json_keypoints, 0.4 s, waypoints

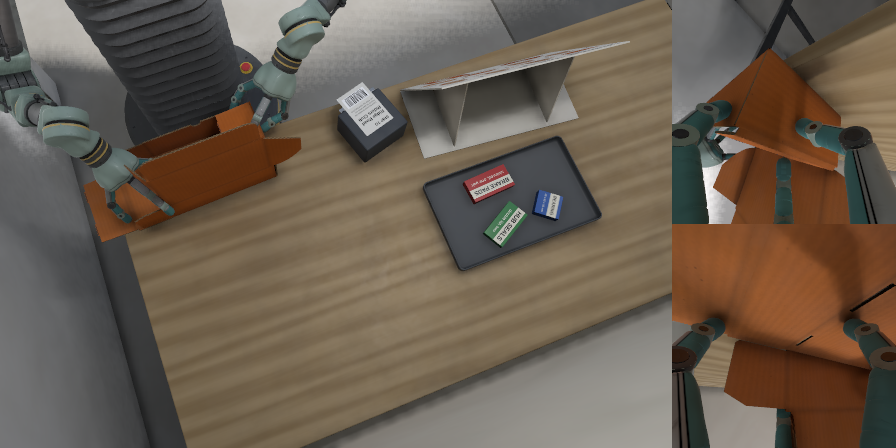R 535 -145 839, 49 31 -81, -12 95 29, 133, tips 0 -74 147, 64 38 147, -65 37 146. L 461 126 876, 34 -63 -70, 26 78 -57, 71, tips 0 23 146, 56 -35 147, -36 -21 146. Base. Camera 1011 73 1956, -24 12 -96, 37 93 2
{"right": {"points": [475.9, -182.7, 936.2, 544.4, -217.7, 816.6, 525.5, -72.9, 860.8], "thumb": [0.0, -74.2, 146.5], "index": [63.9, 38.1, 146.6], "middle": [-64.6, 36.7, 146.2]}, "left": {"points": [419.7, 201.2, 959.8, 472.9, 160.9, 850.3, 449.1, 90.4, 902.2], "thumb": [0.0, 22.5, 145.9], "index": [55.9, -35.5, 147.1], "middle": [-35.8, -21.0, 146.3]}, "base": [0.0, 0.0, 0.000]}

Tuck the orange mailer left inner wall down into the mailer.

{"right": {"points": [473.1, -180.3, 915.8, 541.9, -215.9, 796.5, 524.6, -70.6, 841.3], "thumb": [0.0, -79.2, 146.5], "index": [65.3, 29.7, 148.4], "middle": [-61.0, 39.3, 147.5]}, "left": {"points": [421.6, 201.0, 958.5, 472.6, 153.2, 854.9, 454.8, 98.4, 895.2], "thumb": [0.0, 18.5, 144.5], "index": [39.9, -22.5, 148.1], "middle": [-35.5, -21.0, 146.3]}}
